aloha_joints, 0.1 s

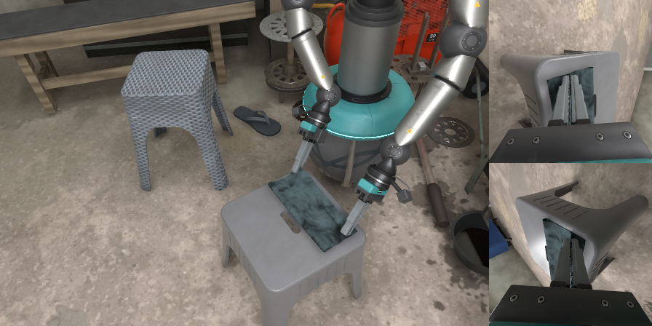R joints 34 -4 -123 43 -9 -48 52, 364 28 325, 67 6 -74, -73 24 -64, 2. L joints 19 24 -52 38 -25 -5 -23, 447 253 326, 66 -4 -75, 73 -22 65, 2. Torso joints 21. Camera 962 473 1158, -45 -51 -73, -69 72 -8
[0.338, 0.413, -0.907, 0.671, -0.430, -0.095, -0.401, 0.03, 0.593, -0.067, -2.140, 0.747, -0.157, -0.834, 0.915, 0.02, 0.021]

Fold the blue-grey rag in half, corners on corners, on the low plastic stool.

[0.341, 0.429, -0.932, 0.691, -0.413, -0.102, -0.398, 0.16, 0.599, -0.059, -2.138, 0.767, -0.154, -0.844, 0.910, 0.21, 0.021]
